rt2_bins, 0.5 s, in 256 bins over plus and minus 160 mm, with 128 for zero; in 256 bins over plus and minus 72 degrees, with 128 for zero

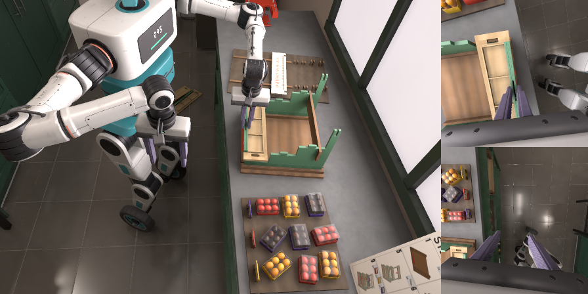R 351 -320 1071, 0 0 -100, -95 -31 0, 76. L 466 40 918, 0 0 -100, -93 -36 0, 14. Base. Camera 673 -752 1816, -22 57 -79, 91 40 4

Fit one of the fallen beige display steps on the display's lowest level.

0 128 128 128 128 128 128 103 134 130 120 128 128 128 255 128 128 128
